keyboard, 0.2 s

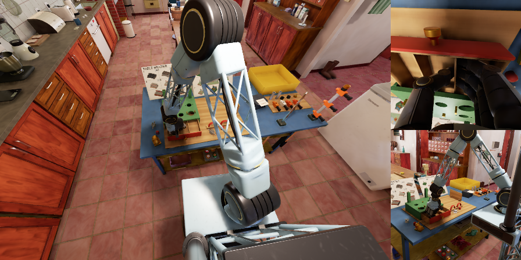R -126 801 564, 6 96 29, -98 11 -17, 0, tips 0 -12 176, 30 10 178, 0 10 178, -30 10 177. Base. Camera 861, 0 82 57, 100 0 0

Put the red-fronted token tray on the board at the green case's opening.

> a1 w4
